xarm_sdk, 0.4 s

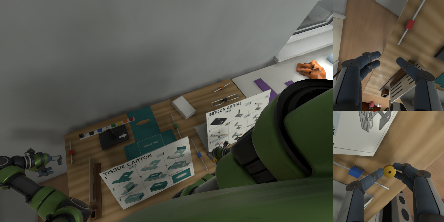R 177 -357 803, 0 0 -100, -76 -65 0, 19, tips 0 -18 144, 12 18 146, -12 19 146. L 437 458 891, 0 0 -100, 38 -92 0, 36, tips 0 27 145, 12 -26 146, -12 -26 146. Base. Camera 94 -23 1708, 47 -18 -86, -36 -93 0
right.set_servo_cartesian([177.3, -357.2, 803.3, -179.9, 0.1, -49.4])
right.set_gripper_position(129)
right.move_thumb(0.0, -17.8, 144.1)
right.move_index(11.5, 18.0, 145.9)
right.move_middle(-11.5, 18.8, 146.2)
left.set_servo_cartesian([437.0, 457.9, 891.3, 180.0, 0.3, 22.6])
left.set_gripper_position(240)
left.move_thumb(0.0, 26.7, 145.4)
left.move_index(11.5, -25.8, 146.4)
left.move_middle(-11.5, -26.2, 146.4)
base.move(0.0, 0.0, 0.0)

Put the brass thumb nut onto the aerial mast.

right.set_servo_cartesian([187.7, -364.2, 822.0, -180.1, 0.6, -49.1])
right.set_gripper_position(32)
right.move_thumb(0.0, -5.4, 139.3)
right.move_index(11.5, 7.2, 142.6)
right.move_middle(-11.5, 6.9, 142.1)
left.set_servo_cartesian([437.1, 458.0, 891.4, 179.9, 0.3, 22.6])
left.move_thumb(0.0, 26.6, 144.6)
left.move_index(11.5, -25.9, 146.4)
left.move_middle(-11.5, -26.3, 146.3)
base.move(-0.1, -0.2, 0.0)
